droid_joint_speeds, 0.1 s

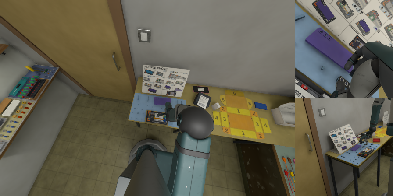R joints -90 60 110 -26 0, 47 528 53, 0 0 -100, 0 100 0, 17, tips 17 24 106, 17 70 107, 6 43 74. Torso joints 802. Base. Head 100 66. Camera -71 232 908, -7 40 -91, 98 18 0

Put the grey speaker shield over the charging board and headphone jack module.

[0.01, 0.00, 0.00, 0.00, 0.00, 0.84, 0.001, 0.011, -0.008, 0.000, -0.022, -0.008, 0.000, 0.006, -0.019, 0.000, 0.279, 0.000, -0.01, 0.00, 0.00]
